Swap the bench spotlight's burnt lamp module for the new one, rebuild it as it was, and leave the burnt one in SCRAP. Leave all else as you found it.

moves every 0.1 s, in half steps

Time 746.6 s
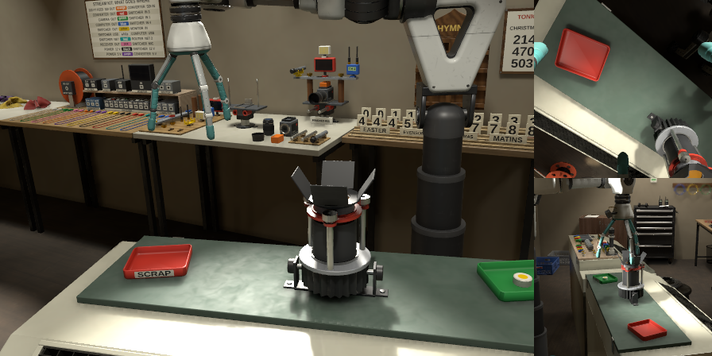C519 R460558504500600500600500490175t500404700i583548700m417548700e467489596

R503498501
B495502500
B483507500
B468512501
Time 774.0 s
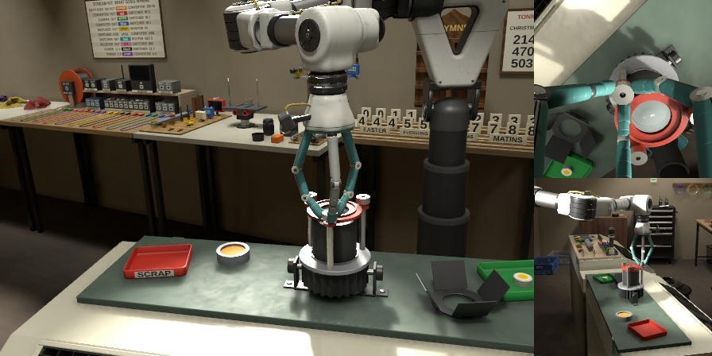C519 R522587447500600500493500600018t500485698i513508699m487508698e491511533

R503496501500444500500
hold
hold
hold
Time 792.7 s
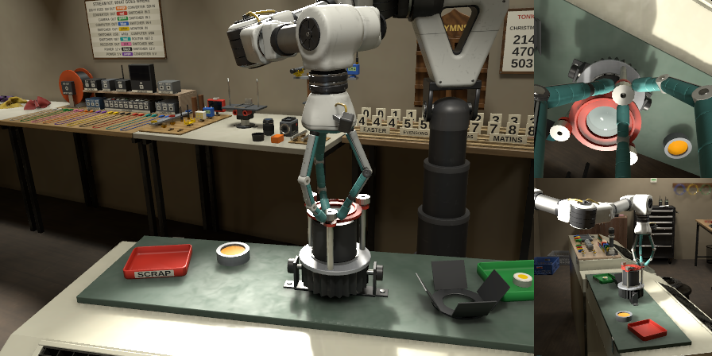C519 R522586446500600501404500530023t500483700i515509699m484509700e493520533

R502496504500404500500t500503499i496498499m505497498e496490502
R501496502498372501500t500506497i491495496m510495496
R503496501498358501500t500509496i488492495m513495495
R503496501500354500500i490492496m513496496
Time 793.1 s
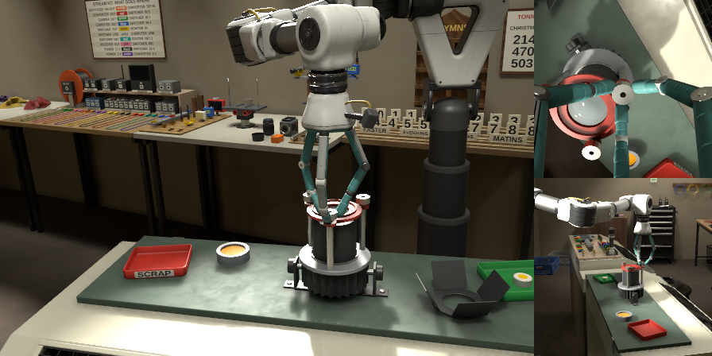C519 R522586447500600500402500479020t500484699i513509699m485507699e492518534

R503496501500354500500e497486499
R503496501500354500500t500508498i491491496
R503496501500354500500
R504496503500352500500t500509497i489491495m514496495
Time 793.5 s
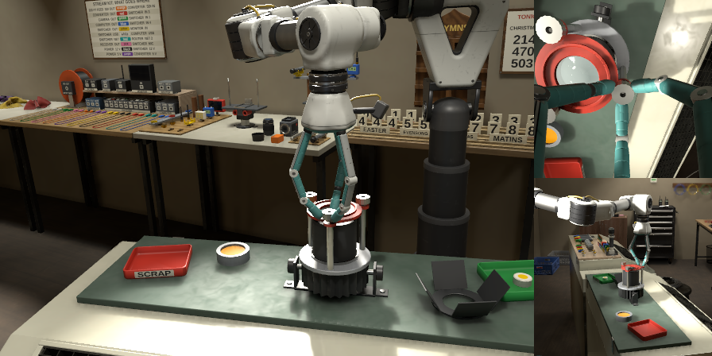C519 R522586446500600500458500409019t500484699i514508699m485507699e492516533

R504496503500352500500t500508498i490492496m512497496
R504496503500352500500
R504496503500352500500m512497496e497486499
R504496503500354500500
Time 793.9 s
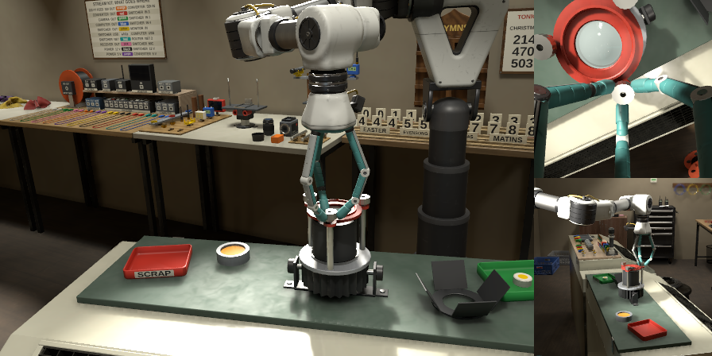C519 R522586446500600500540500408019t500484699i514508699m486507699e491515533

R504496503500354500500
R504496503500354500500
R504496503500352500500
R502496504500352500500
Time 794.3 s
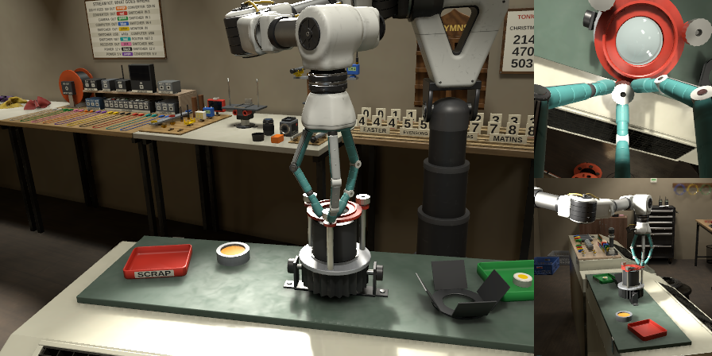C519 R522586446500600500594500467019t500484699i514508699m486507699e491514533

R502496504500352500500e498490501
R502496504500354500500
R502496504500354500500
R502496504498354501500i491491496m512497496
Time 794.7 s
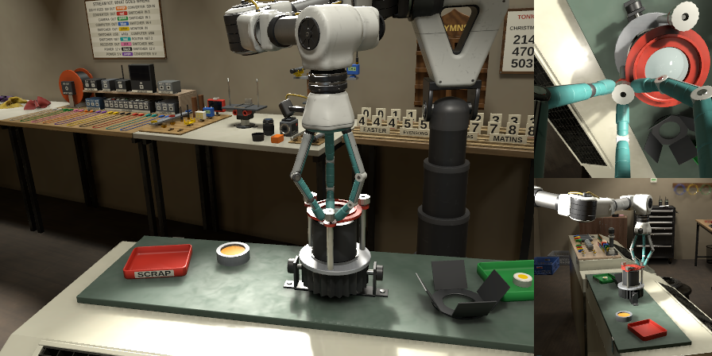C519 R522586446500600500588500548019t500484699i514508699m486508699e491512533

R502496504498352501500
R502496504498352501500e496490502
R502496504500352500500
R501496502500354500500t500509497i488491495m513496496
